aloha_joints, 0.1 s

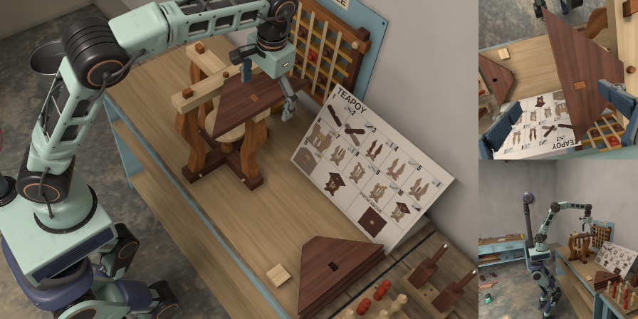R joints 35 25 28 76 -9 81 -8, 537 -131 422, 2 4 -100, -1 100 4, 138. Torso joints 349. Base. Camera -1 -705 1247, 37 46 -81, 79 -61 1
[0.615, 0.430, 0.494, 1.333, -0.161, 1.413, -0.148, 1.00, 0.349, 0.000, 0.000, 0.000]

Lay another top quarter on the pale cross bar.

[0.713, 0.496, 0.502, 1.292, -0.181, 1.405, -0.244, 1.00, 0.349, 0.000, 0.000, 0.000]
